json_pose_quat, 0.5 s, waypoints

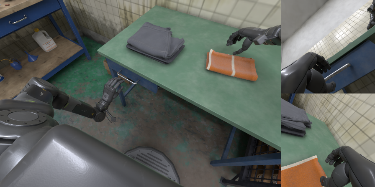R 735 -141 917, 18 16 -97, 74 62 24, 40, tips 15 19 124, 21 74 126, 4 74 125, -12 75 121, -28 77 109. L 424 335 735, 96 -18 -21, -21 4 -98, 36, tips 15 -22 124, 21 -73 125, 4 -72 125, -13 -73 122, -27 -75 110. Base. Head 26 54. Camera 96 33 1324, 46 25 -85, 43 -90 -3
{"right": {"position": [0.735, -0.141, 0.917], "rotation": [0.051, 0.420, 0.899, 0.112], "gripper": 0.040, "thumb": [0.015, 0.019, 0.124], "index": [0.021, 0.074, 0.126], "middle": [0.004, 0.074, 0.125], "ring": [-0.012, 0.075, 0.121], "little": [-0.028, 0.077, 0.109]}, "left": {"position": [0.424, 0.335, 0.735], "rotation": [0.402, -0.497, 0.598, -0.484], "gripper": 0.036, "thumb": [0.015, -0.022, 0.124], "index": [0.021, -0.073, 0.125], "middle": [0.004, -0.072, 0.125], "ring": [-0.013, -0.073, 0.122], "little": [-0.027, -0.075, 0.110]}, "base": [0.000, 0.000, 0.000], "head": [0.449, 0.948]}

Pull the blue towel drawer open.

{"right": {"position": [0.735, -0.141, 0.918], "rotation": [0.050, 0.420, 0.899, 0.112], "thumb": [0.015, 0.018, 0.124], "index": [0.021, 0.074, 0.125], "little": [-0.028, 0.076, 0.109]}, "left": {"position": [0.477, 0.320, 0.740], "thumb": [0.015, -0.021, 0.124]}}
